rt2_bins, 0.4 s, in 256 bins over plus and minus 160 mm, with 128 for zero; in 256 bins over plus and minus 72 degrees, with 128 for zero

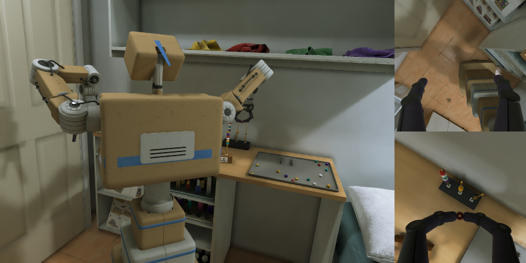R 408 -643 177, 37 -10 -93, -25 -97 0, 9, tips 0 -14 129, 0 12 130. L 409 216 137, 0 0 -100, 0 -100 0, 126, tips 0 75 146, 0 -74 147. Base. Camera -936 276 521, 88 -41 -25, -41 -91 5

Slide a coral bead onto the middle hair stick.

0 162 134 130 128 128 152 255 128 128 128 128 128 128 128 128 128 128 128 128 0 128 128 128 128 128 128 128 128 128
